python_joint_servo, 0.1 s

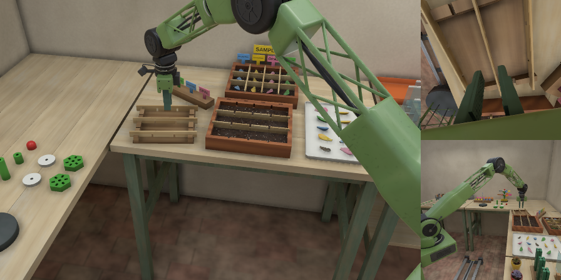R joints 1 54 71 0 56 -48, 1050 -10 85, 0 -1 -100, 74 -67 0, 24. Torso joints 622. Base. Camera 73 670 831, 60 -53 -60, -66 -75 1
arm.servo_j([0.009, 0.944, 1.231, -0.006, 0.969, -0.842])
arm.gripper.move(0.024)
torso.move(0.622)
base.move(0.000, 0.000, 0.000)

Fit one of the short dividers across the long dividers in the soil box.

arm.servo_j([-0.001, 0.956, 1.198, -0.001, 0.990, -0.841])
base.move(0.000, 0.000, -0.001)
